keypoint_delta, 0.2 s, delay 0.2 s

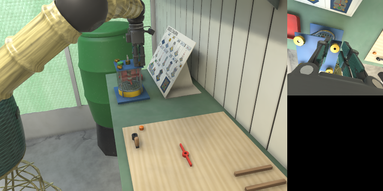R -44 361 1023, 0 100 0, 15 0 -99, 32. Base. Camera 555, -3 47 88, 100 6 0

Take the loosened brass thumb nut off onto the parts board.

R500499500543501487456501514 B500500500
